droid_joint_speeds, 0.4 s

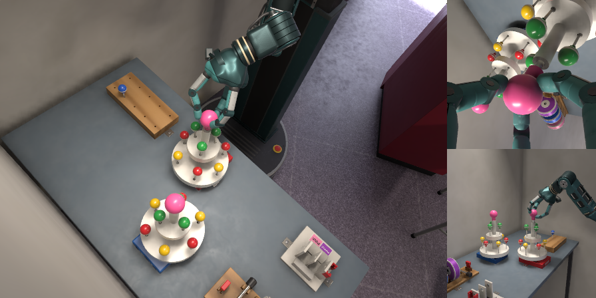R joints -26 9 129 -46 -92 -106, 507 104 277, 58 15 -80, -49 85 -19, 33, tips 0 -24 151, 23 13 152, -21 12 151. Torso joints 772. Camera 872 328 913, -45 -20 -87, -64 75 15

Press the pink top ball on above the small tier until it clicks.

[0.00, -0.03, -0.03, 0.00, 0.04, 0.05, 0.88, 0.000, 0.000, 0.000, 0.000, 0.000, 0.000, 0.000, 0.004, 0.002, 0.000]
